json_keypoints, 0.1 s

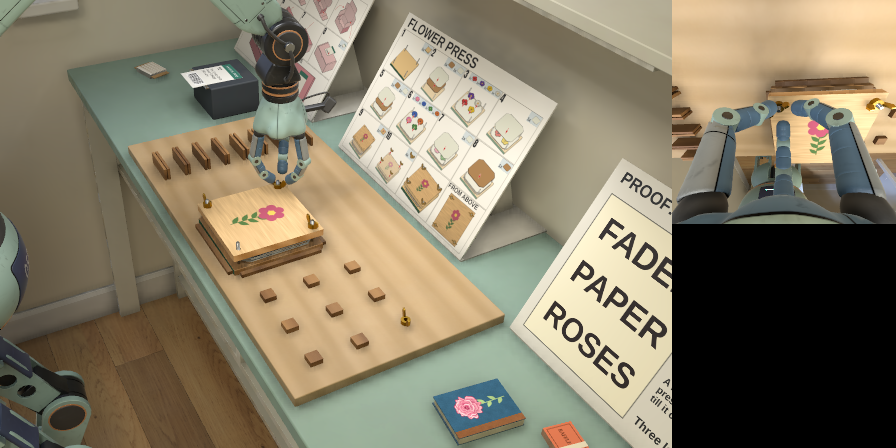R 511 14 892, 0 0 -100, -42 -91 0, 20, tips 0 -18 147, 16 9 146, -16 8 147. Base. Camera 161 -1090 1632, 31 75 -59, 93 -36 3
{"arm": {"points": [511.6, 13.9, 1012.1, 519.7, 32.7, 892.1, 502.9, -3.9, 892.0], "thumb": [0.0, -18.0, 146.5], "index": [15.6, 9.2, 146.5], "middle": [-16.3, 8.3, 147.0]}, "base": [0.0, 0.0, 0.000]}

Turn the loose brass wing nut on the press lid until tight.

{"arm": {"points": [513.2, 15.9, 1014.3, 510.9, 37.4, 894.5, 513.6, -3.1, 894.1], "thumb": [0.0, -18.2, 146.5], "index": [15.8, 9.2, 146.4], "middle": [-16.0, 9.0, 147.0]}, "base": [0.1, 0.0, 0.000]}
